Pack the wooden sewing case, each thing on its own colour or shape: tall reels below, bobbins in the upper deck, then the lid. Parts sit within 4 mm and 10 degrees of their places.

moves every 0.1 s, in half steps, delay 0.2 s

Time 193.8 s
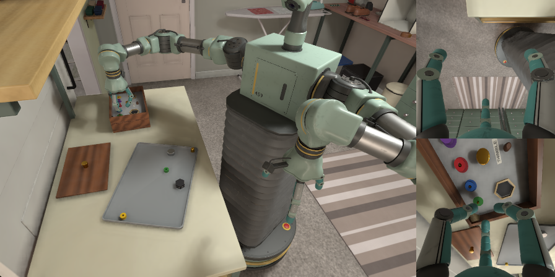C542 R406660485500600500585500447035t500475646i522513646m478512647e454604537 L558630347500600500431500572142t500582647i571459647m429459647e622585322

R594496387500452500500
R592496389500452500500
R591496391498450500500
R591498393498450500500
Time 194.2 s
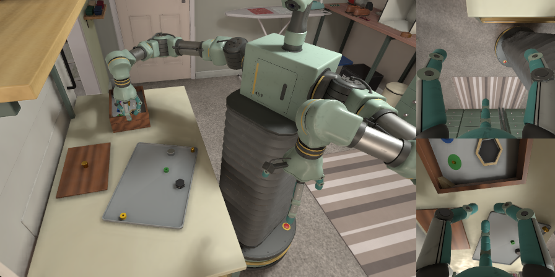C542 R420660467500600500595500469035t500475646i522513646m478513647e452606531 L558630347500600500431500572142t500582647i571459647m429459647e622585322

R589498393498450500500
R589498393500450500500
R591498391500450500500
R592496389500450500500
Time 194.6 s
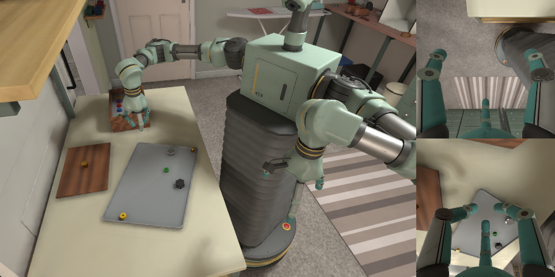C542 R434660450500600500600500496035t500475646i522513646m478513647e447609521 L558630347500600500431500572142t500582647i571459647m429459647e622585322

R592500389500454498500
R589504391500456500500
R584516400500462500500
R574528413500468500500
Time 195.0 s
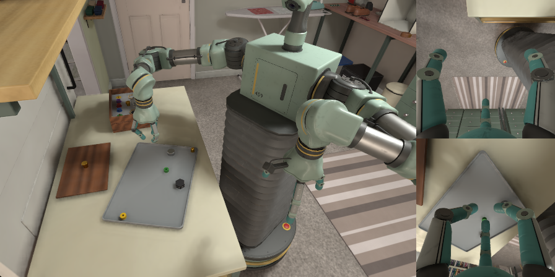C542 R448660432500600500597500523035t500475646i522513646m478513647e443611504 L558630346500600500431500572142t500582647i571459647m429459647e622585322

R562546430498476500500
R548562446498482500500
R533572464498488500500
R521576479
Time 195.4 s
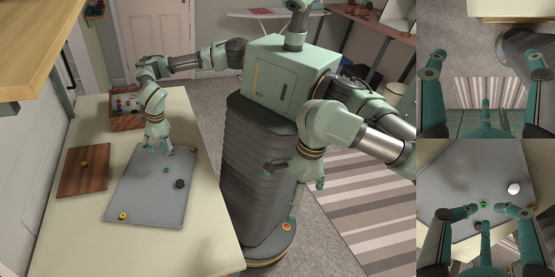C542 R459666418500600500592500539035t500475646i522513646m478513647e443614487 L558630346500600500431500572142t500582647i571459647m429459647e622585322

R509562491
R504544497
R502524500
hold
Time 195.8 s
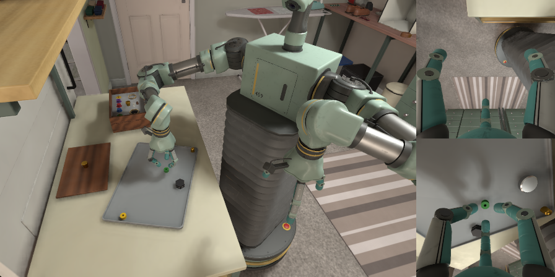C542 R463677414500600500590500543035t500475646i522513646m478513647e445622482 L558630346500600500431500572142t500582647i571459647m429459647e622585322

hold
hold
hold
hold
R502504502
